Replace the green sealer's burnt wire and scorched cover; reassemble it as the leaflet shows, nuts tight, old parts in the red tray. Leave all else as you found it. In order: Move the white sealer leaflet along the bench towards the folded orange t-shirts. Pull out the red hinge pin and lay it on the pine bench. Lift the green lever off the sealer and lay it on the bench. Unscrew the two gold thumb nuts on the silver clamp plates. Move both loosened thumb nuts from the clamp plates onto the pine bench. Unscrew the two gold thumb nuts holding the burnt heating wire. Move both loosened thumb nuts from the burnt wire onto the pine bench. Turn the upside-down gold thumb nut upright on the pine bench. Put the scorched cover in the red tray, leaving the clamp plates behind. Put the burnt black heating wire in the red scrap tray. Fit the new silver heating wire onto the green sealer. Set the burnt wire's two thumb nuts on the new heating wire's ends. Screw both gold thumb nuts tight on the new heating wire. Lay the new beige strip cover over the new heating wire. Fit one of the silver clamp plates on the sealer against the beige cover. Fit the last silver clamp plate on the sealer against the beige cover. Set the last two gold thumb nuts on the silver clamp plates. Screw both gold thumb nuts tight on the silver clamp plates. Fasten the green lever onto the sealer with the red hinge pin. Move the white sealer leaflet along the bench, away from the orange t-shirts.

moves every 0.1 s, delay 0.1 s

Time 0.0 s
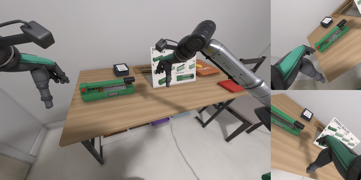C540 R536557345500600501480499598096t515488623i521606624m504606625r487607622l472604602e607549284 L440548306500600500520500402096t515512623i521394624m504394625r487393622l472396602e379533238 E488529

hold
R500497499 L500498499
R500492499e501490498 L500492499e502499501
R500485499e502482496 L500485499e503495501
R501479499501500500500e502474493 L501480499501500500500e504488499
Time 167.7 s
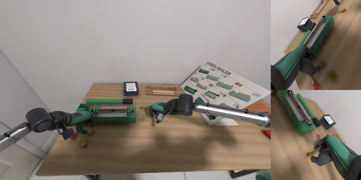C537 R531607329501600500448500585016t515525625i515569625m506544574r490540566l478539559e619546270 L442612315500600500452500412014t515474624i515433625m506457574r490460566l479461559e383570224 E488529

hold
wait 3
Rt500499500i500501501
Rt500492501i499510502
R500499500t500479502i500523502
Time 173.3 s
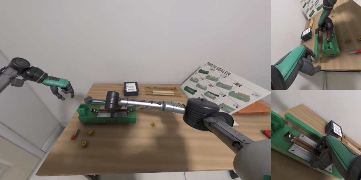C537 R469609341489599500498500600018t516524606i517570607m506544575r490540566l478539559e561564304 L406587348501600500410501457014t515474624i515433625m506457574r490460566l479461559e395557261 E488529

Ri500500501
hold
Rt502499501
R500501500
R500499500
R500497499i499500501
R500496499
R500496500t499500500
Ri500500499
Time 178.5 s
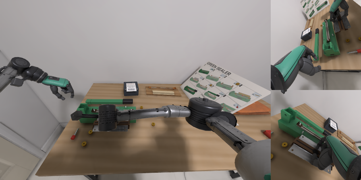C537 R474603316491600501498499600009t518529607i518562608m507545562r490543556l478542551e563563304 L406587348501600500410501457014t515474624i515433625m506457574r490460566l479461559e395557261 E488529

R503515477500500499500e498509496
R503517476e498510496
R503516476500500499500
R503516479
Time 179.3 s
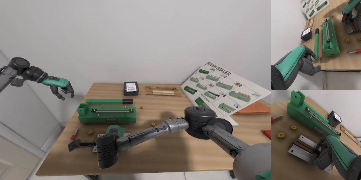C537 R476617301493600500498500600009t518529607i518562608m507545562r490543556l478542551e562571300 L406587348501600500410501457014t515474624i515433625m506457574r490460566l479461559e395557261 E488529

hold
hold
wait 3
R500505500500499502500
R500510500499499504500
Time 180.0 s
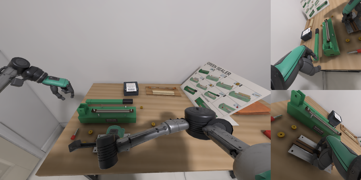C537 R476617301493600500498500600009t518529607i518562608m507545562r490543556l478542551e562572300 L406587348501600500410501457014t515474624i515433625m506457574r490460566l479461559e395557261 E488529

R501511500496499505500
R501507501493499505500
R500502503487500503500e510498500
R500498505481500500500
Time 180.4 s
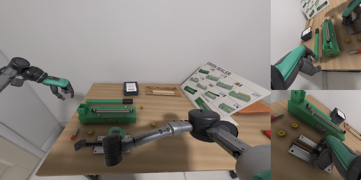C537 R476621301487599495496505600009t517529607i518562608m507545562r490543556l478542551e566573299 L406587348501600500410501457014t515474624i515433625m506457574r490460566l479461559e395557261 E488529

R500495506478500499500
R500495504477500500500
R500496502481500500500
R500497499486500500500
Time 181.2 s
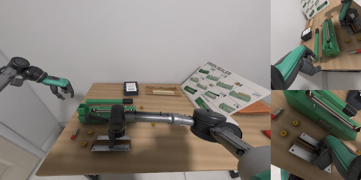C537 R476619299487588454496546589009t517529607i518562608m507545562r490543556l478542551e568573298 L406587348501600500410501457014t515474624i515433625m506457574r490460566l479461559e395557261 E488529

R501500491516500500500e498497502
R500501492524500500500e495499501
R500503493526500501500e492501500
R500505495524500501500
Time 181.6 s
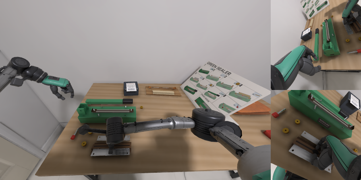C537 R476619296487595473496527596009t517529607i518562608m507545562r490543556l478542551e568572299 L406587348501600500410501457014t515474624i515433625m506457574r490460566l479461559e395557261 E488529

R500504495523500501500
R500500495523500501500
R500497495523500500500t499508495
R500496495523500500500e480500502
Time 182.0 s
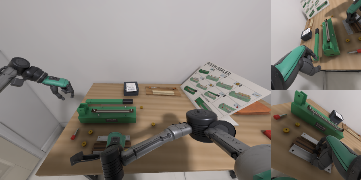C537 R476621296486599507496493600009t517529607i518562608m507545562r490543556l478542551e563574299 L406587348501600500410501457014t515474624i515433625m506457574r490460566l479461559e395557261 E488529

R500496494523500500500e478500502
R500496495522500501500e479501500
R500498500515500500500e487500500
R500499506507500500500
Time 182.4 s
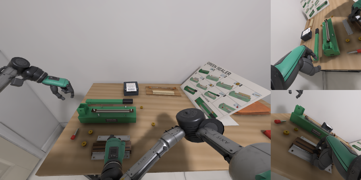C537 R476619295485591538496461592009t517530607i518563608m507545562r490543556l478542551e555574299 L406587348501600500410501457014t515474624i515433625m506457574r490460566l479461559e395557261 E488529

R500500510
R500499512499500500500
R500495511492500500500
R500492510484500499500
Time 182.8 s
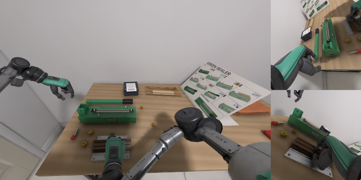C537 R476619299485589543496456590009t517530607i518563609m507545562r490543556l478542551e555573300 L406587348501600500410501457014t515474624i515433625m506457574r490460566l479461559e395557261 E488529

R500491508478500499500e518492504
R500492506476500499500e517492503
R500492505478500500500e515494501
R500493504481500500500
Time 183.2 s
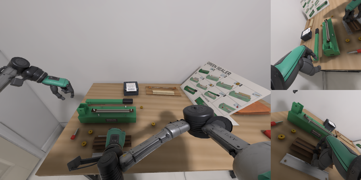C537 R476616301486598517496482598009t516530607i518563609m507545562r490543556l478542551e562570301 L406587348501600500410501457014t515474624i515433625m506457574r490460566l479461559e395557261 E488529

R500496502488500500500
R500499501495500500500
R500500500
hold
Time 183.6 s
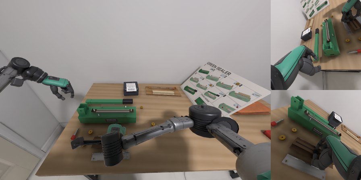C537 R475614301486599499496500600009t516530607i518563609m507545562r490543556l478542551e565569301 L406587348501600500410501457014t515474624i515433625m506457574r490460566l479461559e395557261 E488529

hold
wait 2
B499498499
B495491496
B489481492
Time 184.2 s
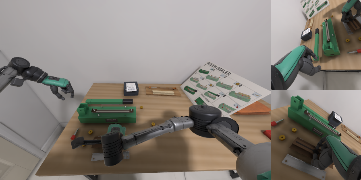C537 R476614301486599499496500600009t516530607i518563609m507545562r490543556l478542551e566569301 L406587348501600500410501457014t515474624i515433625m506457574r490460566l479461559e395557261 E488529

B483472488
B479464485
B476459482
B473455480
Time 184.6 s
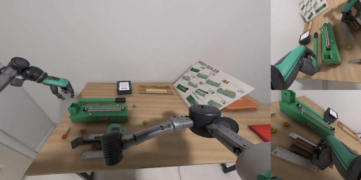C537 R476614302486599499496500600009t516530607i518563609m507545562r490543556l478542551e569569300 L406587348501600500410501457014t515474624i515433625m506457574r490460566l479461559e398557261 E488529

B472454480
B473455481
B476459482
B479465484
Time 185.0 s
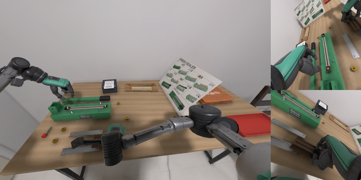C537 R475614301486599499496500600009t516530607i518563609m507545562r490543556l478542551e565569301 L406587348501600500410501457014t515474624i515433625m506457574r490460566l479461559e395557261 E488529

B484473488
B490483492
B496492497
hold
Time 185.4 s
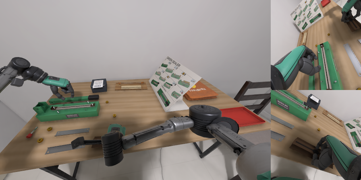C537 R475614302486599499496500600009t516530607i518563609m507545562r490543556l478542551e564570301 L405587348500600500410500457014t515474624i515433625m506457574r490460566l479461559e394557261 E488529

hold
hold
hold
hold
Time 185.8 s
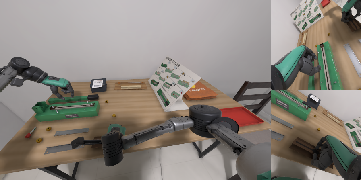C537 R476614301486599499496500600009t516530607i518563609m507545562r490543556l478542551e566569301 L406588348501600500410501457014t515474624i515433625m506457574r490460566l479461559e395557261 E488529

hold
hold
R511499505
R525497511
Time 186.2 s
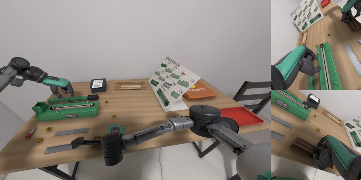C537 R475614301486599499496500600009t516530607i518563609m507545562r490543556l478542551e566569301 L406587348501600500410501457014t515474624i515433625m506457574r490460566l479461559e395557261 E488529

R539496518
R548495521e554482489
R552495523e558478483
R552495523e557477477
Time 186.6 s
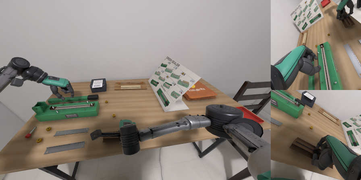C537 R490613308486599499496500600009t516530607i518563609m507545562r490543556l478542551e582565298 L406587348501600500410501457014t515474624i515433625m506457574r490460566l479461559e395557261 E488529

R551495524e553477472
R552495523e549476468
R553495522e545475464
R553495520
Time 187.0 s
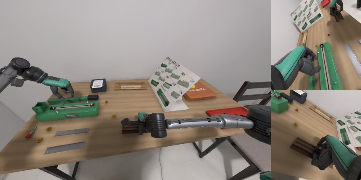C537 R514611319486599499496500600009t516530607i518563609m507545562r490543556l478542551e609553283 L406587348501600500410501457014t515474624i515433625m506457574r490460566l479461559e395557261 E488529

R554495518
R555497515
R556497513
R556497512
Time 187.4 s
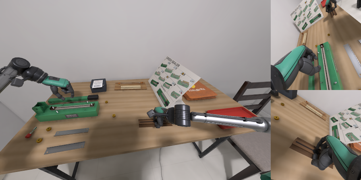C537 R534610326487599499496500600009t516530607i518563609m507545562r490543556l478542551e620546270 L406587348501600500410501457014t515474624i515433625m506457574r490460566l479461559e395557261 E488529

R556498509
R556498507
R557498506
R557498506e506485464
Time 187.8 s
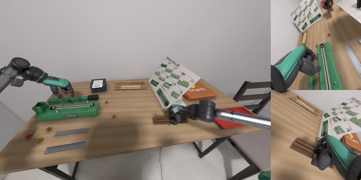C537 R557609330487599499496500600009t516530607i518563609m507545562r490543556l478542551e627536252 L406587348501600500410501457014t515474624i515433625m506457574r490460566l479461559e395557261 E488529

R557499505
R556498506
R557498505
R557499506
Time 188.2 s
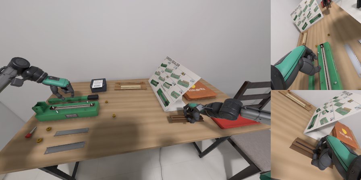C537 R581608332487599499496501600009t516530607i518563609m507545562r490543556l478542551e628530239 L406587348501600500410501457014t515474624i515433625m506457574r490460566l479461559e395557261 E488529

R557499506e500496489
R557499507e500501494
R557500507e500503498
R556501507t501507496e501508503
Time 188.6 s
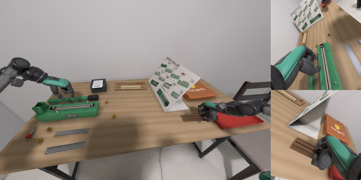C537 R605608335487599499496500600009t516530607i518563609m507545562r490543556l478542551e628528235 L406587348501600500410501457014t515474624i515433625m506457574r490460566l479461559e395557261 E488529

R556500509
R556499509
R556502507
R556501508
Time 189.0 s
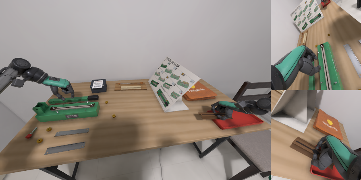C537 R628609339486599499496501600009t517530607i518563609m507545562r490543556l478542551e628532237 L406588348501600500410501457014t515474624i515433625m506457574r490460566l479461559e395558261 E488529

R555501509
R551501508
R537507505
R521512502500500499500
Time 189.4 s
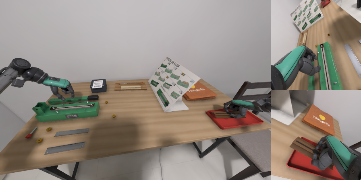C537 R651609342486599498495501600009t517530607i518563609m507545562r490543556l478542551e628536247 L406588348501600500410501457014t515474624i515433625m506457574r490460566l479461559e395558261 E488529

R508510500
R503504500
R501501500
hold
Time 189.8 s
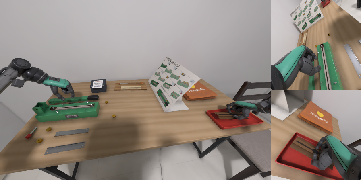C537 R656613343486599498495501600009t517530607i518563609m507545562r490543556l478542551e627538252 L406588348501600500410501457014t515474624i515433625m506457574r490460566l479461559e395558261 E488529

hold
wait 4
R500499499
hold
hold
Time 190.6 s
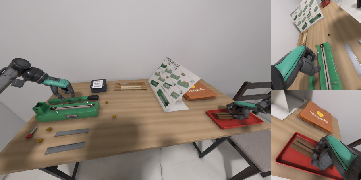C537 R656613343487599498495501600009t517530607i518563609m507545562r490543556l478542551e627538251 L406588348501600500410501457014t515474624i515433625m506457574r490460566l479461559e395558261 E488529

hold
R500510498501499501500
R500519496502499501500
R501520496
R501515498
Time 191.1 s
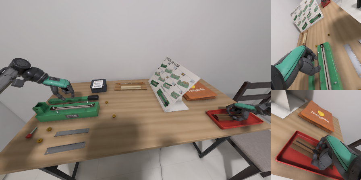C537 R656618342486599500494499600009t517530607i518563609m507545562r490543556l478542551e627539253 L406588348501600500410501457014t515474624i515433625m506457574r490460566l479461559e395558261 E488529

R500509500
R500504500
hold
hold
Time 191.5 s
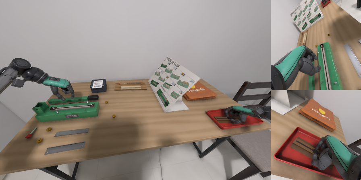C537 R656622342486599500494499600009t517530607i518563609m507545562r490543556l478542551e626540254 L406588348501600500410501457014t515474624i515433625m506457574r490460566l479461559e395558261 E488529

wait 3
E509501
E532504
E565507
E595510
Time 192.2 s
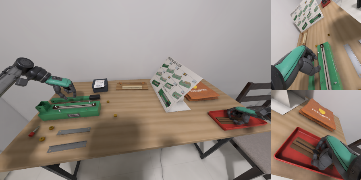C537 R660621336486599500498499600009t517530607i518563609m507545562r490543556l478542551e627540250 L410588352501600500408501460014t515474624i515433625m506457574r490460566l479461559e396557265 E490529

E610512
E604511
E578509
hold
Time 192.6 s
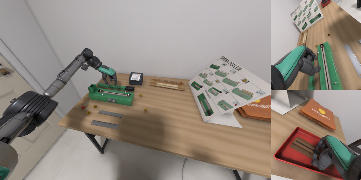C539 R690621265487599506537499593009t517530607i518563609m507545562r490543556l478542551e626539198 L466587378501600500400501499014t515474624i515433625m506457574r490460566l479461559e419557303 E514532

hold
hold
hold
hold
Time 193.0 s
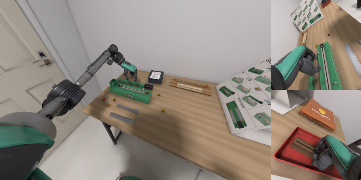C540 R694620236488599508551499586009t517530607i518563609m507545562r490543556l478542551e620539180 L490587381501600500401501515014t515474624i515433625m506457574r490460566l479461559e432556315 E523533

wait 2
Rt500504498i501495498
Rt500499500i500499500
Ri500501500
Rt500498500i500502500
Rt500497500i500503500
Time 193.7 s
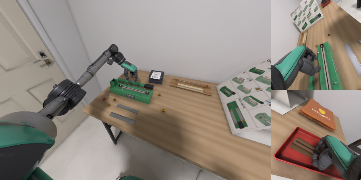C540 R694620235488599508551499586009t517529607i518563609m507545562r490543556l478542551e620539180 L490587381501600500401501515014t515474624i515433625m506457574r490460566l479461559e432556315 E523533

Rt500497500i500504500
Rt500496500i499506499m500499504r500498504l501498502
Rt500498500i499504499m500499506r500499503l500499503
Rm500500507r500498507l501498506
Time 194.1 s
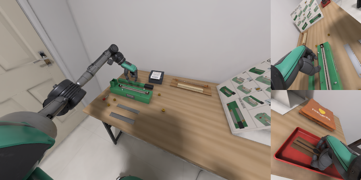C540 R694620235488599508551499586015t517525607i517567609m507545563r490543556l478542551e620539180 L490587381501600500401501515014t515474624i515433625m506457574r490460566l479461559e432556315 E523533

Rm500500506r500500504l500500504
R500495500m500500506r500500504l500499502
R499487500r500500502l500500502
R495478502r500500502
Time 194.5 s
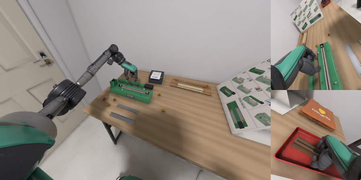C540 R694620235488599508551499586017t517524607i517570608m507544572r490541563l478540556e619538179 L490587381501600500401501515014t515474624i515433625m506457574r490460566l479461559e432556315 E523533

R489471505r500500502
R478472510r500500502l500500501
R464481518r500499501l500500501
R453491523500499501500r500499501
